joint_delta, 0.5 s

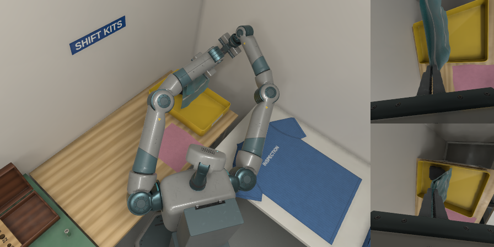R joints 121 34 -96 47 -63 92 -107, 778 -322 1168, 30 35 -89, -75 -49 -45, 5. L joints 129 -16 -97 48 102 -100 5, 658 -154 1168, 42 18 -89, -73 -53 -44, 4. Torso joints 548. Base. Camera -389 299 2253, 55 -24 -80, -26 -96 11

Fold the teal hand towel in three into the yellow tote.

R458549469604473502523499 L430529513607528555603496 B500500500
